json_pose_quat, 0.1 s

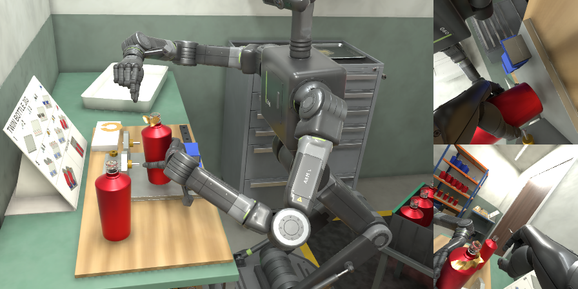R 516 9 299, 7 60 -80, 20 78 60, 7, tips 15 31 124, 16 62 125, 6 44 74, -10 40 66, -22 39 60. L 455 56 117, 63 -70 -34, 75 66 2, 69, tips 18 -1 125, 21 -86 126, 5 -85 126, -12 -84 122, -27 -97 106. Base. Camera 554 1194 762, -21 -86 -46, -98 21 5
{"right": {"position": [0.516, 0.009, 0.299], "rotation": [0.001, -0.108, -0.942, -0.318], "gripper": 0.007, "thumb": [0.015, 0.031, 0.124], "index": [0.016, 0.062, 0.125], "middle": [0.006, 0.044, 0.074], "ring": [-0.010, 0.040, 0.066], "little": [-0.022, 0.039, 0.060]}, "left": {"position": [0.455, 0.056, 0.117], "rotation": [0.528, 0.343, 0.742, -0.230], "gripper": 0.069, "thumb": [0.018, -0.001, 0.125], "index": [0.021, -0.086, 0.126], "middle": [0.005, -0.085, 0.126], "ring": [-0.012, -0.084, 0.122], "little": [-0.027, -0.097, 0.106]}, "base": [0.000, 0.000, 0.000]}

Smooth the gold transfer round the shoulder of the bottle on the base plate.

{"right": {"position": [0.513, 0.006, 0.293], "rotation": [0.023, -0.058, -0.928, -0.366], "gripper": 0.008, "index": [0.015, 0.063, 0.125], "middle": [0.006, 0.043, 0.074], "ring": [-0.010, 0.041, 0.066], "little": [-0.021, 0.039, 0.060]}, "left": {"position": [0.451, 0.057, 0.121], "rotation": [0.518, 0.373, 0.728, -0.251], "gripper": 0.055, "thumb": [0.011, -0.054, 0.116], "index": [0.020, -0.055, 0.120], "middle": [0.006, -0.070, 0.123], "ring": [-0.012, -0.076, 0.121], "little": [-0.027, -0.098, 0.106]}}
